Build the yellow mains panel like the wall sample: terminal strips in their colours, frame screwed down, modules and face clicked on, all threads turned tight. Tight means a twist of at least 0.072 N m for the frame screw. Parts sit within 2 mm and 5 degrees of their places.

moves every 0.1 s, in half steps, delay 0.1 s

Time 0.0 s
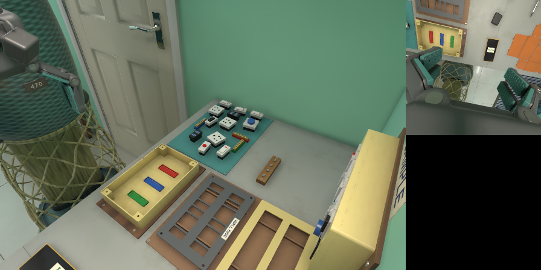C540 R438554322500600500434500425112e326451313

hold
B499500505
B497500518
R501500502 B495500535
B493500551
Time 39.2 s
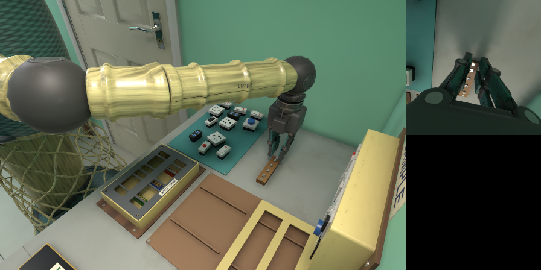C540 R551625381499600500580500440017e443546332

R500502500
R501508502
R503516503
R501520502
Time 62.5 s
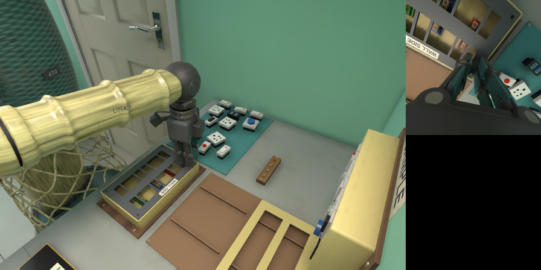C540 R485622372497600500525500597016e404544287

R501502488500408500500e495500497
R503504488499424502500e497502497
R502504494499458502484e499506498
R498504501500510500500
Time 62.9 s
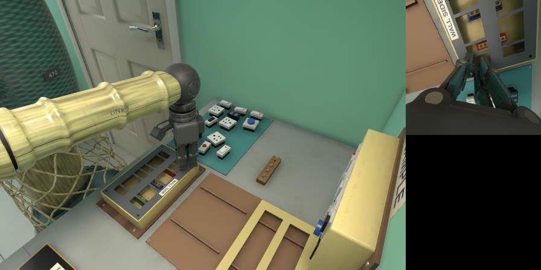C540 R485622370498600499465500594016e403544286

R498504508500554500500e503498503
R496502514499582502500e505504503
R500502516499596502500e509502506
R502502517500600500500e509500506
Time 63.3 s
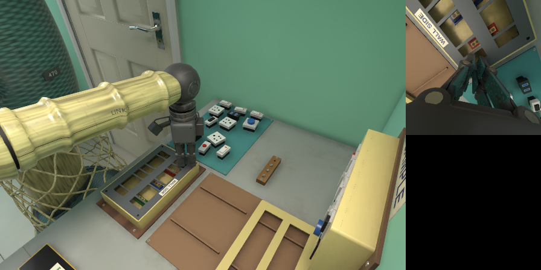C540 R485622372498600500506500600008e404544286

R504502516500602500500e509500506
R507502514500604500500e509498506
R509502513502604501500e509502506
R512502511502606501500e509502506
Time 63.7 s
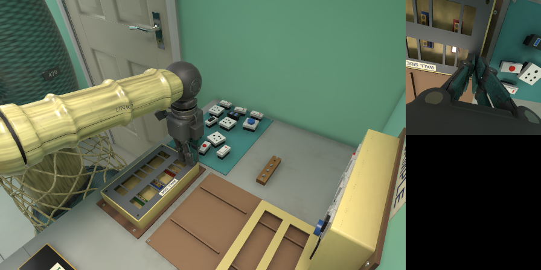C540 R486622374499600501573500568008e405544287

R514502510500606500500e509500506
R515502506501606498500e507498506
R514502504501606498500e503496503
R515502500502606499500e503498503
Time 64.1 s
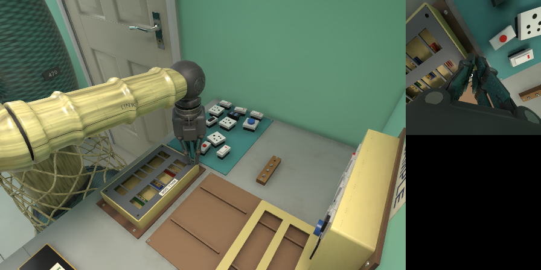C540 R489622375500600502600500497008e407543289

R513502497502606499500e500498500
R514502495501606498500e500498500
R510502492501604498500e500500500
R509502490501606498500e497498497
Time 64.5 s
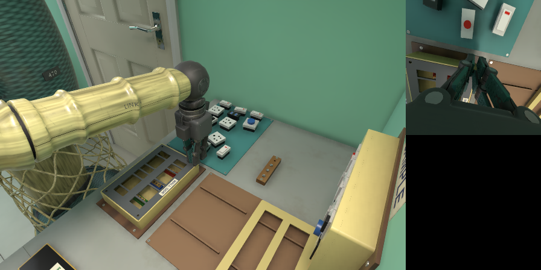C540 R492622374501600501576500435008e408543290

R507502487501608498500e498494499
R504502486501606498500e495496497
R502502486499606498500e495496497
R497502487499606498500e495496497
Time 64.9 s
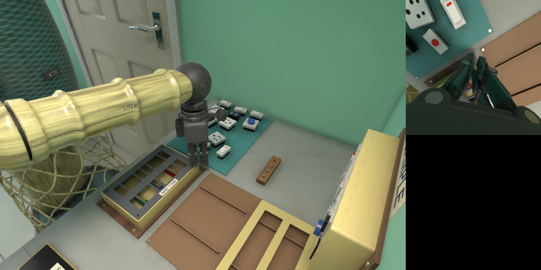C540 R493622371502600500499500400008e407542289

R495502486499606498500e495496497
R493502488499606498500e495496497
R490502489498608499500e495496497
R487502493500606500500e493492496
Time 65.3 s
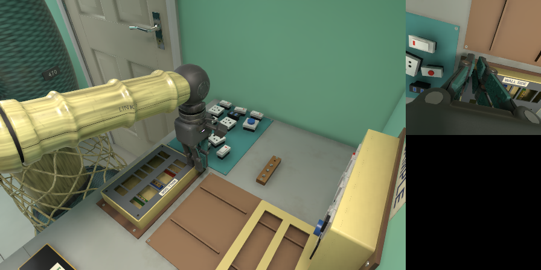C540 R492622368502600498429500430008e406541288

R487502495499604498500e493490496
R486502498498600499500e495494497
R488502499500586500500e495496497
R489502501500570500500e497502497
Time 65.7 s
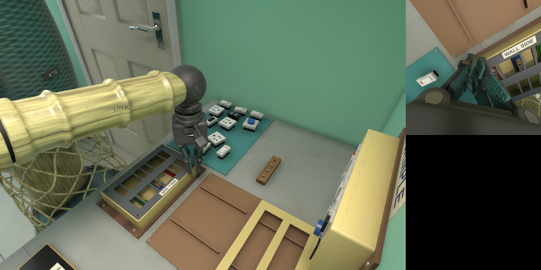C540 R489622367500600497400500497008e404539287

R493502502498542499500
R498502501498516499500
hold
hold
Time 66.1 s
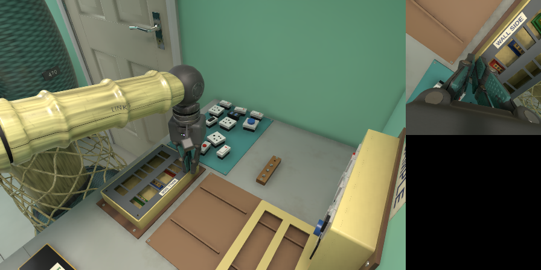C540 R488622367500600497403500523008e404539287

R504502501500474500510
R508500500500446500508e503502503
R510498501499422502500e505504503
R514498504499408502500e507506504
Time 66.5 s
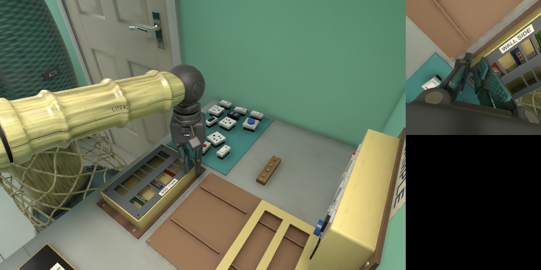C540 R489622367500600498400500505017e404539287

R515496506500400500500e509502506
R512498509500398500500e509504506
R512498509500396500500e505504503
R510500511500396500500e509504506
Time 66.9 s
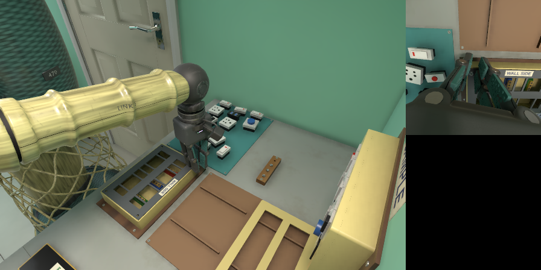C540 R492621369501600498428500430016e405540288

R507500514500396500500e509504506
R504500516500396500500e505504503
R502500517500396500500e505506503
R498500516500396500500e505508503
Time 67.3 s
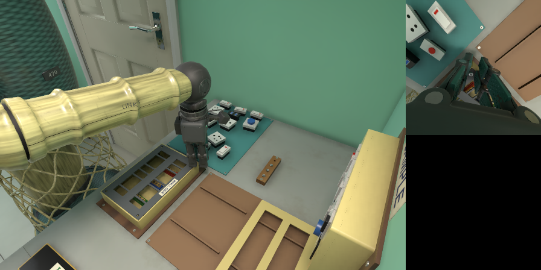C540 R493622371502600500498500400016e407541289

R496500515500396500500e502506501
R492500514500396500500e502506501
R489500512500396500500e500504500
R487500509500396500500e497504497
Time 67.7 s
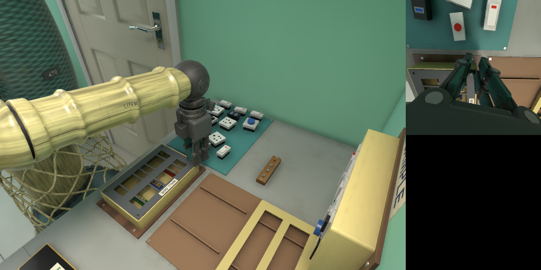C540 R492621375502600502569500428016e408542289

R486500507500396500500e497504497
R486498507500396500500e497502497
R485500502499396502500e497504497
R486500498499396502500e497506497
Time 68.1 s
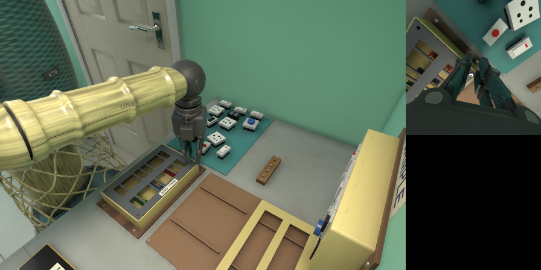C540 R489621376500600502600500497016e407543289

R486500496500396500500e493506494
R485500494500398500500e491500494
R486500490500398500500e491504494
R490500489499398502500e490504491
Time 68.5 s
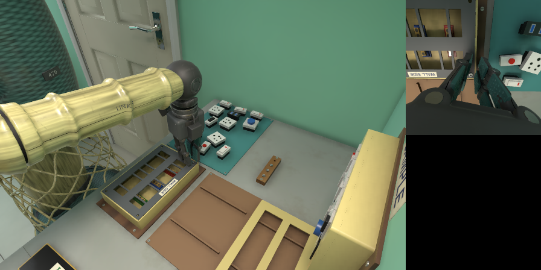C540 R486622375499600502580500560016e406544288

R493502488499400502500e493504494
R497504487499400502500e493504494
R500504485500400500500e495500497
R499504487500408500500e495500497
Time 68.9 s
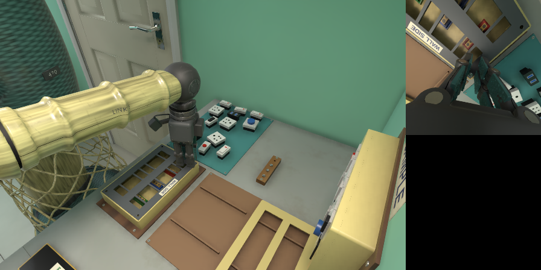C540 R485622372498600500507500600016e404545286

R501504490499424502500e497504497
R502506494499458502484
R499506502499510502500
R496506507500554500500e503500503
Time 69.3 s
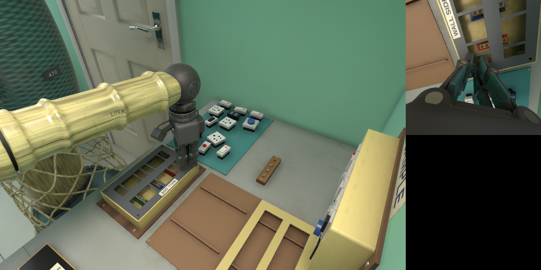C540 R485622370498600499464500593013e403545286

R496504514500582500500e505506503
R498504516500596500500e505502503
R502504517500602500500e509500506
R504504516501602502500e509502506
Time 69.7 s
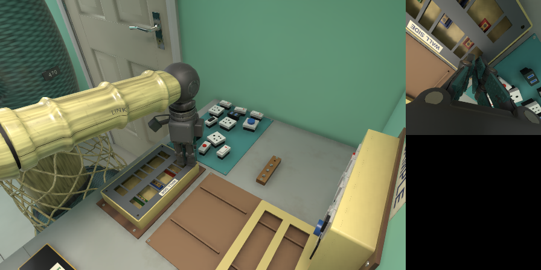C540 R485622372499600500525500597008e404545286

R507504514502602501500e509500506
R509504513502604501500e509502506
R512504511502606501500e509502506
R512504509502606501500e505500503
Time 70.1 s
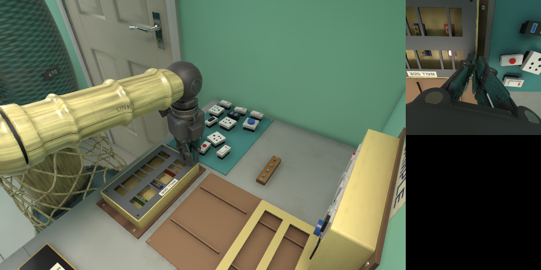C540 R487622375499600501579500561007e406544288

R515504506502608501500e507498506
R515504504500606500500e505502503
R514504502501606498500e507502506
R513504497501606498500e503498503
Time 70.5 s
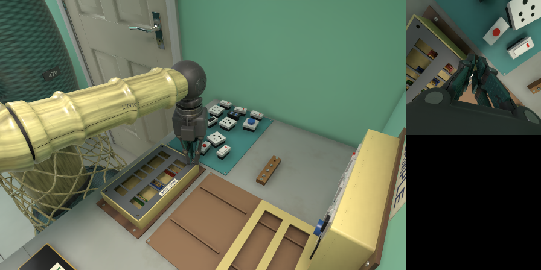C540 R490622375500600502598500479007e407544289

R514504495501608498500e500496500
R512504493501608498500e500496500
R509504490501606498500e497500497
R507504487501606496500e495498497
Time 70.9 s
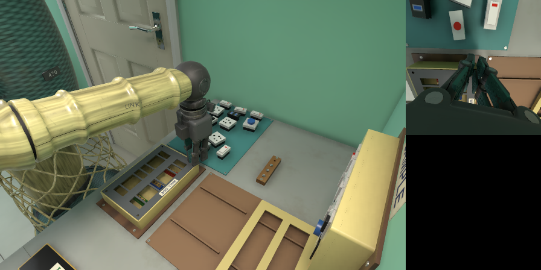C540 R493622374501600501555500416007e408543290

R504504486501608496500e495498497
R502504486499608498500e493500494
R497504487499608498500e495496497
R495504486499608498500e491496494
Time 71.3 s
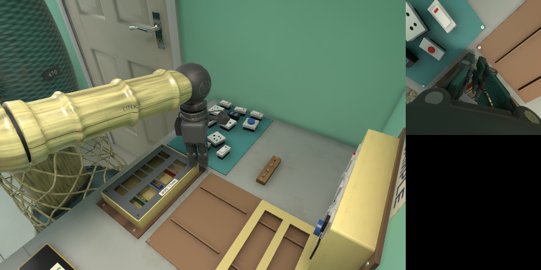C540 R493622370502600500480500402007e407542289

R493504488499606498500e495496497
R490504489500606500500e495496497
R488504491500608500500e495498497
R485504494498606499500e495498497
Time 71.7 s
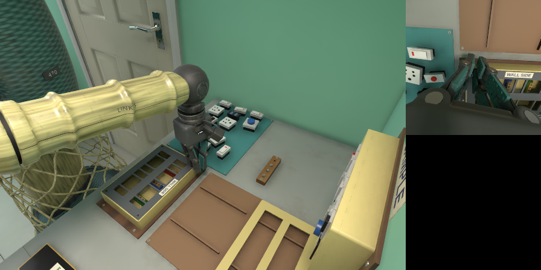C540 R492622368501600498417500444008e405541288

R484504498498604499500e495496497
R485504500500590500500e495496497
R489504501500572500500e497500497
R493504502500544500500
